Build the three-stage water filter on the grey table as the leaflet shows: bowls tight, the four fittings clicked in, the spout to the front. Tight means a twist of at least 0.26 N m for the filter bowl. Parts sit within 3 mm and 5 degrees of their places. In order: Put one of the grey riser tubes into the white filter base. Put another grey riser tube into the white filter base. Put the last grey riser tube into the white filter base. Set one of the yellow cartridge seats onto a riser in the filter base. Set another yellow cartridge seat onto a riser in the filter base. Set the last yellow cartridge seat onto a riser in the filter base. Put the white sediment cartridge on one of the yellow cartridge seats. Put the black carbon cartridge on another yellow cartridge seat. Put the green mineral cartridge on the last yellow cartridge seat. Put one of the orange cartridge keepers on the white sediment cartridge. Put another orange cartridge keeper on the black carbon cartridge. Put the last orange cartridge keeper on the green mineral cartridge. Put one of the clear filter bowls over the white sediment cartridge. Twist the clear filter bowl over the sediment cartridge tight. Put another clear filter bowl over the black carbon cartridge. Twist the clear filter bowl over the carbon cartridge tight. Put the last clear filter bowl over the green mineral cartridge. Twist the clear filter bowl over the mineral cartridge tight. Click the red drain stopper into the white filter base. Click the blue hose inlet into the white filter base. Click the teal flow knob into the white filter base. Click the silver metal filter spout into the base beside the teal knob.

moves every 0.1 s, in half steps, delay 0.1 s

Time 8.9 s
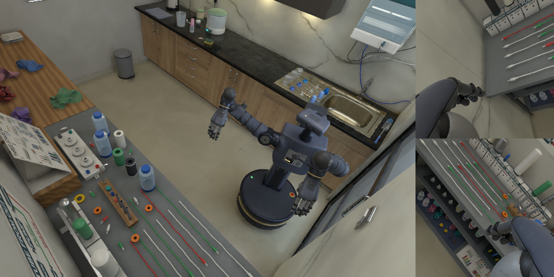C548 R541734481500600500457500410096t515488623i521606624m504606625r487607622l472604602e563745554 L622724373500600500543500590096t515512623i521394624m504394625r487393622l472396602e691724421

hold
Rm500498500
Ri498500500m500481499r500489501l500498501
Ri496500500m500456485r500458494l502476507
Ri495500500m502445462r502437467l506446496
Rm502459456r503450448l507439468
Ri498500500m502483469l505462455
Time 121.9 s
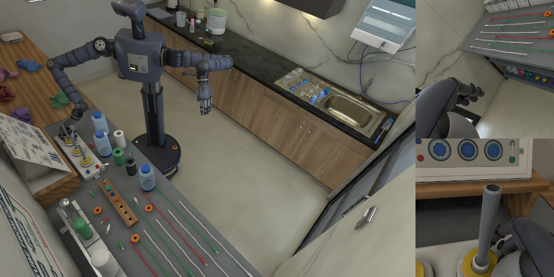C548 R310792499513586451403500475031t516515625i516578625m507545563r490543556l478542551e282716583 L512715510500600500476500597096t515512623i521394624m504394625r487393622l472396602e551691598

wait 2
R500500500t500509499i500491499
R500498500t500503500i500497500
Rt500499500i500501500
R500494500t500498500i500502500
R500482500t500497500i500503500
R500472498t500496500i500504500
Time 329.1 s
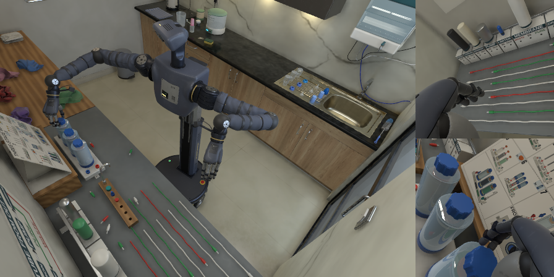C548 R310751498500600500514500401056t515511625i524583626m506583625r490540566l478540559e351695584 L521715405500600500526500597096t515512623i521394624m504394625r487393622l472396602e597691463

R500498498500404500500
R500502500500402500500
R500500500500406500500
R502500500502422500500
R502498500502444500500
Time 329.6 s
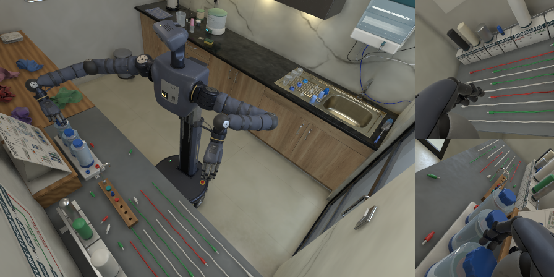C548 R310751498501600499586499450056t515511625i524583626m506583625r490540566l478540559e347700558 L521715405500600500526500597096t515512623i521394624m504394625r487393622l472396602e597691462

R500498502502470502500
hold
hold
R500502502502500500500
hold
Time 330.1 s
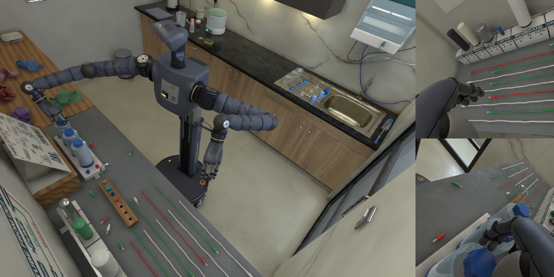C548 R310751498500600500590500457056t515511625i524583626m506583625r490540566l478540559e347699553 L521715405500600500526500597096t515512623i521394624m504394625r487393622l472396602e597691462

R500500498t500505500i500495500m500495500
R500498498500504500500e498494502
R500500500500506500500i500495500m500495500e498492506
R500500502500508500500t500504500i500494500m500495500
R500500502500508500500t500504500i500494500m500495500
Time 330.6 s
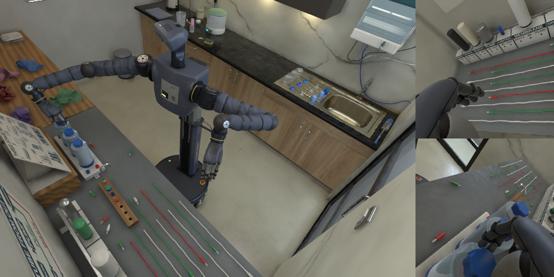C548 R310751498500600500589500454046t515516625i524576626m506577625r490540566l478540559e347698554 L521715405500600500526500597096t515512623i521394624m504394625r487393622l472396602e597691463

R500500502500508500500t500499500i500494500m500495500
R500500500500514500500t500502499i499497499m500499499
R500500500500532500500t502515497i499493498m500494498r500500498l501500499
R498500502500554500500t503528494i498488497m500489497r500500497l501500497
R498502502500576500500t504533491i498485496m500486495
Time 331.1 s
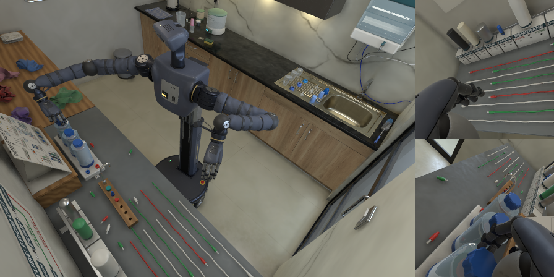C548 R310751498500600501574500432040t514518624i524573625m506574625r490540564l479540558e347699564 L521715405500600500526500597096t515512623i521394624m504394625r487393622l472396602e597691463

R500500502500590500500t504531491r500500497l501500498
R500500502498596500500t504531491i498483496m499484495r500500497l500500498
R500500502498596502500l500500498
R500500500500588502500r500500497l500500498
R500500500498578500500
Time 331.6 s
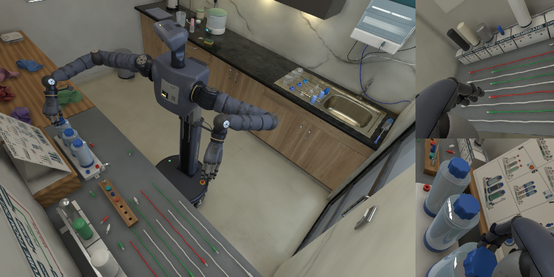C548 R310751498500600501496501400039t514519624i525573625m505574625r490540560l479540554e352694587 L521715405500600500526500597096t515512623i521394624m504394625r487393622l472396602e597691463

R500500502498574500500r500501497l500501498
R500500502500572500500
R500500502500570500500
R500500502500572500500r499501499l500501498
R502502502502576500500e492500484
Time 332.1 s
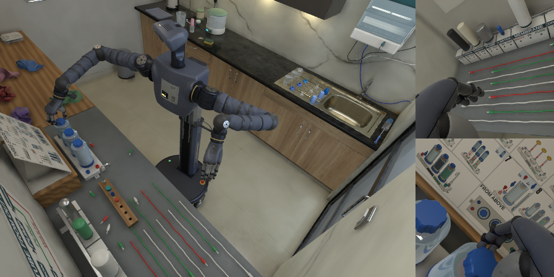C548 R310751498500600500434500425039t514520624i525573625m505574625r490541557l478541552e353692592 L521715405500600500526500597096t515512623i521394624m504394625r487393622l472396602e597691463

R502502502502582500500
R500500500502590500500i497482495r500501499
R500500502502596500500
R502500502502598500500
R502500502502598500500
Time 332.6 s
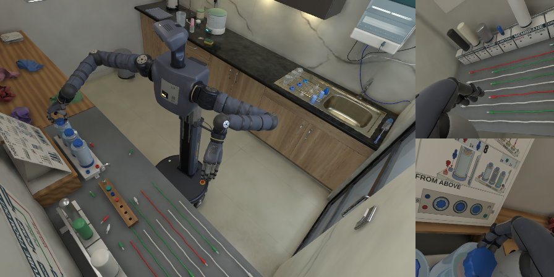C548 R310751498500600499400500500039t515520624i525573625m505574625r490542556l478542551e349697579 L521715405500600500526500597096t515512623i521394624m504394625r487393622l472396602e597691463

R500500502502598500500
R502500502504594500500e490516410
R502500502504578500500
R502500500502554500500
R502500502500526500500
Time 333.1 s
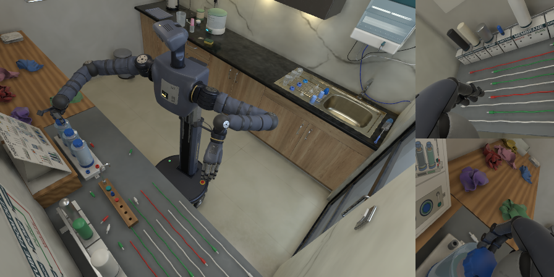C548 R310752498500600500428500569039t515519624i524573625m505574625r490542556l478542551e347701559 L521715404500600500526500597096t515512623i521394624m504394625r487393622l472396602e597691463

hold
hold
R502500502502500500500
hold
hold
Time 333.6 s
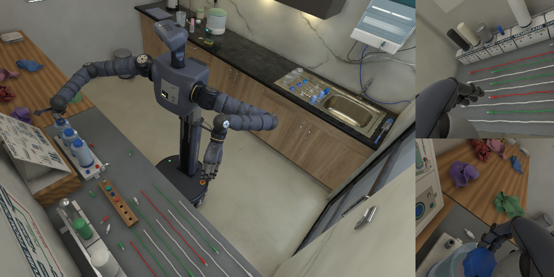C548 R310752498500600500430500571039t516519624i524573625m505574625r490542556l478542551e347702558 L521715405500600500526500597096t515512623i521394624m504394625r487393622l472396602e597691463

R502500500500498500500t501519496i498489498m500490497
R502500500500494500500t500503500i500498500m500498500
R502500502500490500500t500499500i500501500m500501500
R502500500500484498500t500498500i500502500m500502500
R502500500500468500500t499497500i500503500m500504500
R500500500500448500500t499494500i500505500m500506500r500499501l500499501
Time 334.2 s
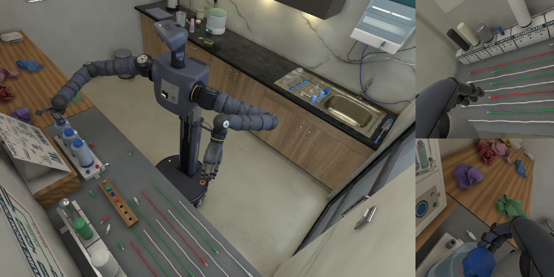C548 R310752498500600500423500564044t516517624i525576626m505576625r490542556l478542551e347701562 L521715405500600500526500597096t515512623i521394624m504394625r487393622l472396602e597691463

R500500502500426500500t499494500i500507500m501507500r500497503
R500500502500410500500i499505500m501504500r500499506l500499504
R500500502500404500500t500499500r500499505
R500498500498402500500l501499506
R500498500498402500500r500500502
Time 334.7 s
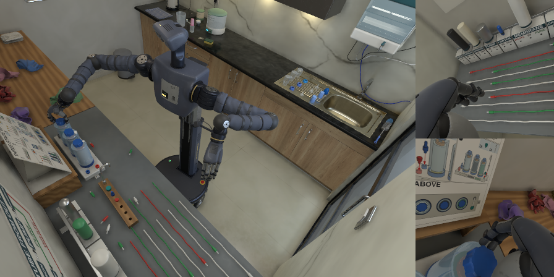C548 R310752498500600501402500482056t515511624i524582626m506583625r490540562l478540556e350696582 L521715405500600500526500597096t515512623i521394624m504394625r487393622l472396602e597691463

R500498500498404500500r500500502l501499504
R500498500498412500500r500500502
R498498500498422500500r500500502
R498498500498426500500r500500502
R498498500498428498500
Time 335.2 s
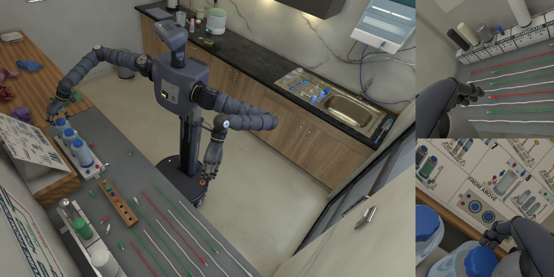C548 R311752498500600501440501420056t515511624i524582626m506583625r490540565l479539559e353692592 L521715405500600500526500597096t515512623i521394624m504394625r487393622l472396602e597691463

R498498500498430498500
R498500500498430500500e490504478
R498500500500426500500
R500498498500420500500
R502500498500412500500
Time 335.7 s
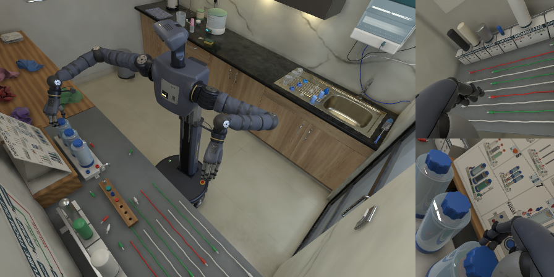C548 R310751498500600501512501401056t515511624i524582626m506583625r490540566l479539560e351695584 L521715405500600500526500597096t515512623i521394624m504394625r487393622l472396602e597691463

R500500500500406500500
R498500500500402500500
R500500498500406500500e486508390
R502500498500420500500
R500498500502440500500
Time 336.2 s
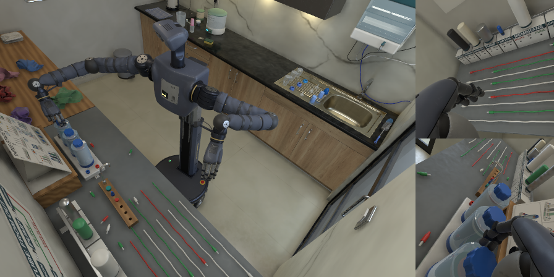C548 R310752498500600499579499439056t515511625i524582626m506583625r490540566l479539560e347699559 L521715405500600500526500597096t515512623i521394624m504394625r487393622l472396602e597691463

R500500502504468500500
R500500502502490502500
hold
hold
hold
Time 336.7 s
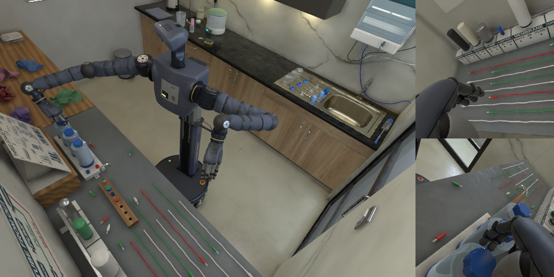C548 R310751498500600499590500457056t515511625i524582626m506583625r490540566l479539560e347699553 L521715405500600500526500597096t515512623i521394624m504394625r487393622l472396602e597691463

Rt500501500m500499500
R500500500502504500500t500505500i500495500m500495500
R500500500500506500500
R500500502500506500500t500505500i500495500m500495500
R500500502500506500500t499504500i500495500m500495500
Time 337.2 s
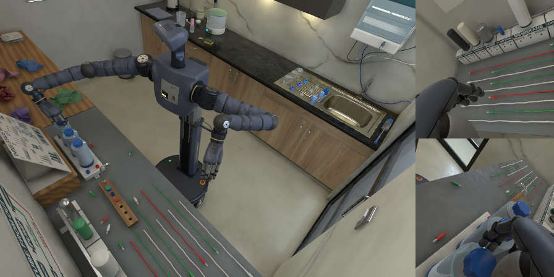C548 R310752498500600500589500454048t515515625i524578626m506578625r490540566l479539560e347699554 L521715405500600500526500597096t515512623i521394624m504394625r487393622l472396602e597691463

R500500500500508500500t500504500i500494500m500495500
R500498500500512500500t500499500i500494500m500495500
R500498500500528500500t501505499i500497499m500498499
R500500500500550500500t502518496i499493498m500493497r500501498l500501498
R498502502500572500500t503531492i498488497m500489496r500500497l501500497e508492590
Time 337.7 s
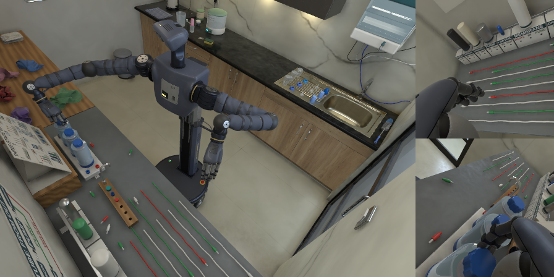C548 R310752498500600501579500439042t514516624i524573625m506574625r490540566l479539559e347699563 L521715404500600500526500597096t515512623i521394624m504394625r487393622l472396602e597691463

R500500502498588500500t504533491i498486497m499487496r500500497l501500497
R502500502498596500500i498483496m499485496r500500497l501500497
R502500500500596500500r500500497
R502500500500588500500t505531491r500500497l500500498
R500500500500580502500r500500497l500500498
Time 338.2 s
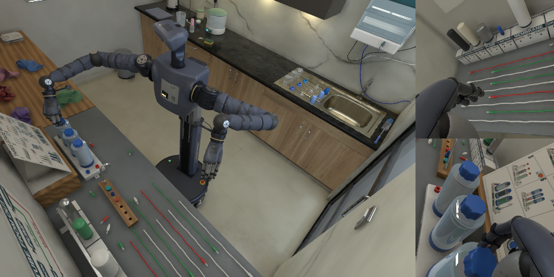C548 R310752498500600501508501400039t513519624i524573625m506574625r490540561l479539555e351694586 L521715405500600500526500597096t515512623i521394624m504394625r487393622l472396602e597691463

R500500502500576502500
R502500502498572500500r500501498l500501498
R502500500500570500500
R502500500502572500500
R502500500500578500500t506531491r500501498l500501499
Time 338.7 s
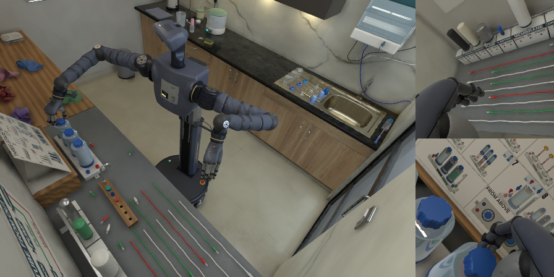C548 R310752498501600500436500423039t513519624i524573625m506574625r490541558l479540552e353692591 L521715405500600500526500597096t515512623i521394624m504394625r487393622l472396602e597691462

R502500502500584502500
R502500500502590502500e482512452
R500500500502596500500r499502499l500501499
R500500500502598500500
R500500500502598500500
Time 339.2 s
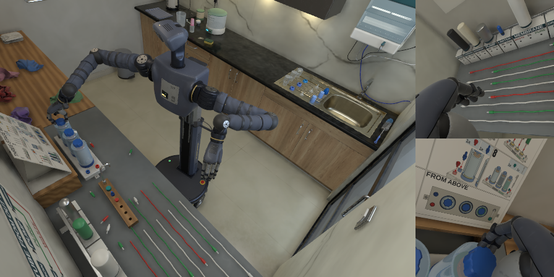C548 R310752498500600499401500489039t515519624i524574625m506574625r490542556l478542551e349696579 L521715405500600500526500597096t515512623i521394624m504394625r487393622l472396602e597691462

R500500500502598500500
R500500500502594500500
R500500500504578498500e496516426
R502500500504558498500
R502498500502530500500
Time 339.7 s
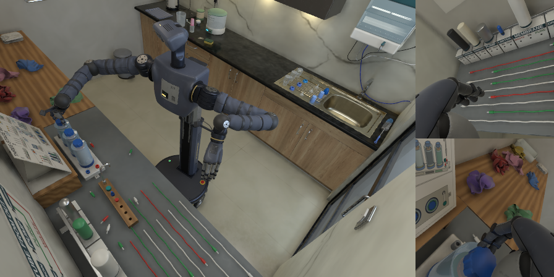C548 R310752498500600500424500565039t515519624i524574625m506573625r490543556l478542551e347702559 L521715405500600500526500597096t515512623i521394624m504394625r487393622l472396602e597691463

hold
R500498502500502500500
hold
Rt502521495i498489498m500490497
R500500500500496500500t500505500i500497500m500498500
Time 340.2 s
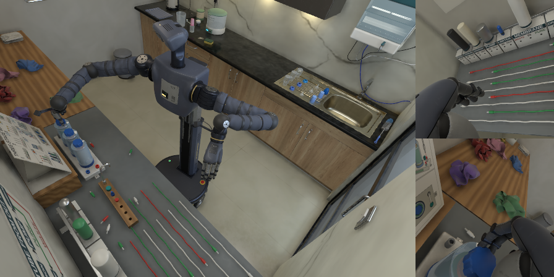C548 R310752498500600500430500571039t516519624i524574625m506573625r490543556l478542551e347702558 L521715405500600500526500597096t515512623i521394624m504394625r487393622l472396602e597691463

R500500500500492500500t500499500i500501500m500501500
R502500500500490500500t500498500i500502500m500502500
R502500500500484500500t500497500i500503500m500504500
R500500500500464500500t499495500i500505500m500505500r500500501l500500501
R500500500500444500500t499494500i500508500m500507500r500498504l500498504
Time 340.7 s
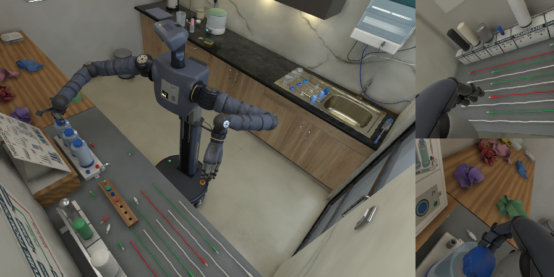C548 R310752498500600500419500558048t516514625i524578626m506578625r490543556l478542551e347701562 L521715405500600500526500597096t515512623i521394624m504394625r487393622l472396602e597691463

R500500500500424500500t499496500i500505500r500499503l500499503
R500498502500408500500t500499500i500502500r500498506l500499504e508470580
R500498502500404500500m501500500
R500500502498404498500r500500504l501498504
R502502500498402498500r500500502
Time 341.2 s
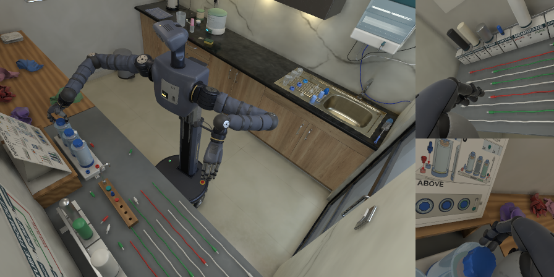C548 R310752498500600501401500488056t515511624i524583626m506582625r490540563l478540556e350695582 L521715405500600500526500597096t515512623i521394624m504394625r487393622l472396602e597691462

R500498500498404500500r500500502l501499503
R500498500498414500500r500500502
R498498500498422500500r500500502
R498498500498428500500
R498498500498430498500
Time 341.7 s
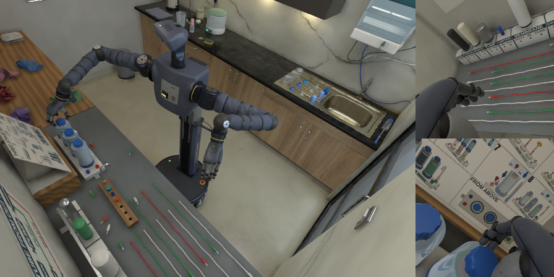C548 R311752498500600501448500415056t515511624i524583626m507582625r490540566l479539559e353692592 L521715405500600500526500597096t515512623i521394624m504394625r487393622l472396602e597691462

R498500500498430498500
R498500500498428500500
R500500500500424500500
R500500500500418500500e482514448
R500500498500410500500
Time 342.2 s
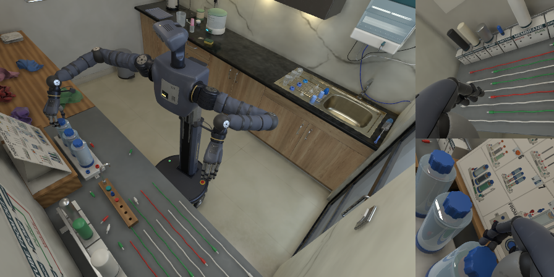C548 R310752498500600501508501400056t515511624i524583626m507582625r490540566l479539559e350695584 L521715405500600500526500597096t515512623i521394624m504394625r487393622l472396602e597691462

R500498498500406500500
R502500498500404500500
R500500498500408500500
R500500500502422500500
R502500500502446500500
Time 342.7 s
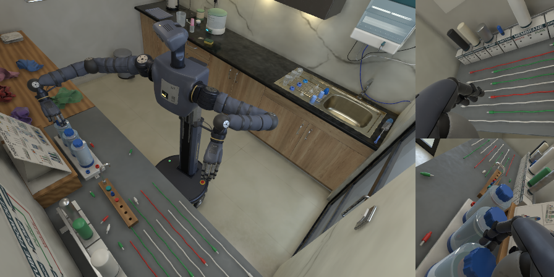C548 R310752498500600499584499446056t515511624i524583626m507582625r490540566l479539559e347699557 L521715405500600500526500597096t515512623i521394624m504394625r487393622l472396602e597691462

R502500502502474502500
R500500504502492502500
hold
hold
hold
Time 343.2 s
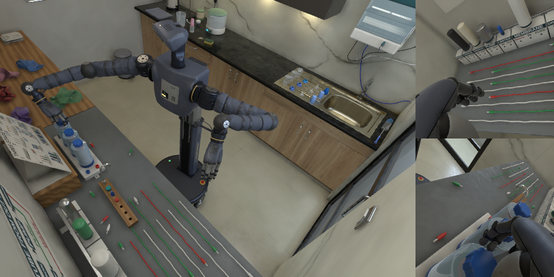C548 R310752498500600500590500457056t515511624i524583626m507582625r490540566l479539559e347699553 L521715405500600500526500597096t515512623i521394624m504394625r487393622l472396602e597691462

R500500498500504500500t500502500i500498500m500497500
R500500498500506500500t500505500i500495500m500495500
R500500502500506500500m500495500
R500500502500506500500t500504500i500495500m500495500
R500500500500508500500t500504500i500494500m500495500
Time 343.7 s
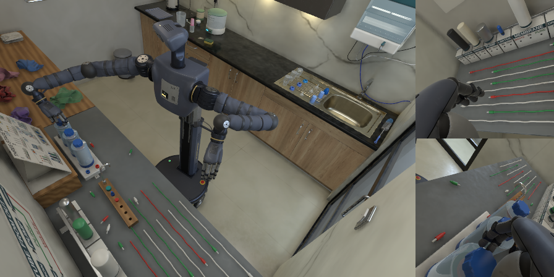C548 R310752498500600500588500453047t515515625i524578626m507577625r490540566l479539559e347699555 L521715405500600500526500597096t515512623i521394624m504394625r487393622l472396602e597691462

R500500500500512500500t500504500i500494500m500495500
R500500500500528500500t500499500i500494500m500499500e500494538
R500500500500550500500t500501500i500498500m500498500
R498500502500572500500t501514498i499494499m499493498r500500498l500500499
R498502502500588500500t502526494i498489497m499488496r500500497l501500497
